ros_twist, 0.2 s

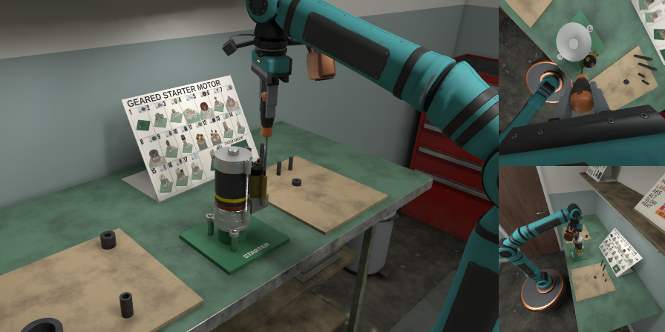R 528 -50 337, 0 -1 -100, 80 -60 0, 31. Base. Camera 8 739 654, 52 -73 -44, -80 -59 4

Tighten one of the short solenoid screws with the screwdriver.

twist: {linear: {x: 0.001, y: 0.000, z: 0.010}, angular: {x: 0.01, y: -0.02, z: 0.19}}
gripper: {position: 0.022}
cmd_vel: {linear: {x: 0.000, y: 0.000}, angular: {z: 0.00}}
